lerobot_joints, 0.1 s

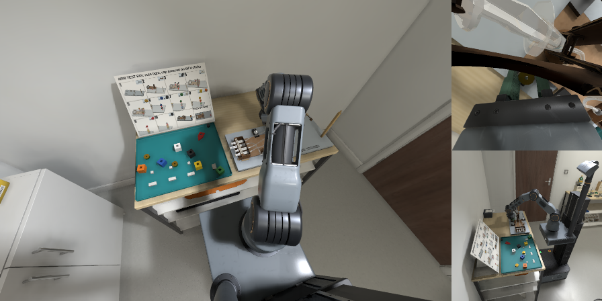R joints 23 44 88 -25 58 123, 491 -256 60, -25 -28 -93, -76 65 0, 30. Torso joints 466. Base. Camera 8 145 682, 54 -17 -82, -30 -95 0
{"j1.pos": 23.0, "j2.pos": 44.0, "j3.pos": 87.5, "j4.pos": -24.9, "j5.pos": 58.2, "j6.pos": 122.7, "grip.pos": 32, "t1.pos": 466.0, "forward.pos": 0.0, "left.pos": 0.0, "turn_left.pos": 0.0}

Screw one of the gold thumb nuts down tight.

{"j1.pos": 22.9, "j2.pos": 44.2, "j3.pos": 87.3, "j4.pos": -24.8, "j5.pos": 58.3, "j6.pos": 122.7, "grip.pos": 22, "t1.pos": 466.0, "forward.pos": 0.0, "left.pos": 0.0, "turn_left.pos": 0.0}
